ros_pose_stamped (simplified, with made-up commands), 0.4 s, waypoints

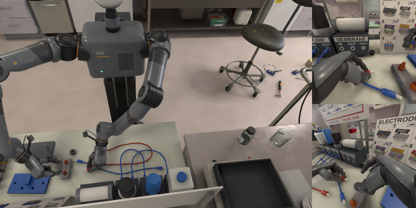R 490 -324 953, -18 65 -74, 97 25 -1, 19, tips 26 20 124, 26 72 125, 6 40 65, -13 38 59. L 473 -182 874, 15 -54 -83, -96 -27 0, 0, tips 26 -39 123, 25 -63 126, 6 -40 65, -13 -38 59. Base. Camera 918 36 1937, -61 14 -78, 15 99 6
right_pose: {position: {x: 0.4903, y: -0.3239, z: 0.9530}, orientation: {x: -0.572, y: -0.735, z: -0.219, w: 0.291}}
right_gripper: {position: 0.0192}
right_thumb: {thumb_x: 0.0259, thumb_y: 0.0204, thumb_z: 0.1241}
right_index: {index_x: 0.0258, index_y: 0.0719, index_z: 0.1247}
right_middle: {middle_x: 0.0056, middle_y: 0.0402, middle_z: 0.0646}
right_ring: {ring_x: -0.0130, ring_y: 0.0377, ring_z: 0.0590}
left_pose: {position: {x: 0.4734, y: -0.1821, z: 0.8740}, orientation: {x: 0.760, y: -0.578, z: 0.235, w: 0.179}}
left_gripper: {position: 0.0000}
left_thumb: {thumb_x: 0.0257, thumb_y: -0.0391, thumb_z: 0.1235}
left_index: {index_x: 0.0249, index_y: -0.0630, index_z: 0.1263}
left_middle: {middle_x: 0.0056, middle_y: -0.0400, middle_z: 0.0649}
left_ring: {ring_x: -0.0130, ring_y: -0.0376, ring_z: 0.0591}
base: {forward: 0.0000, left: 0.0000, turn_left: 0.000}

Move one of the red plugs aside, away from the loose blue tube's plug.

right_pose: {position: {x: 0.4900, y: -0.3233, z: 0.9531}, orientation: {x: -0.572, y: -0.735, z: -0.219, w: 0.291}}
right_gripper: {position: 0.0184}
right_thumb: {thumb_x: 0.0260, thumb_y: 0.0205, thumb_z: 0.1240}
right_index: {index_x: 0.0261, index_y: 0.0715, index_z: 0.1251}
right_middle: {middle_x: 0.0056, middle_y: 0.0403, middle_z: 0.0645}
right_ring: {ring_x: -0.0127, ring_y: 0.0377, ring_z: 0.0589}
left_pose: {position: {x: 0.4148, y: -0.1725, z: 0.9010}, orientation: {x: 0.698, y: -0.653, z: 0.215, w: 0.202}}
left_thumb: {thumb_x: 0.0268, thumb_y: -0.0531, thumb_z: 0.1182}
left_index: {index_x: 0.0238, index_y: -0.0509, index_z: 0.1227}
left_middle: {middle_x: 0.0056, middle_y: -0.0390, middle_z: 0.0657}
left_ring: {ring_x: -0.0127, ring_y: -0.0376, ring_z: 0.0598}
base: {forward: 0.0001, left: 0.0000, turn_left: 0.000}
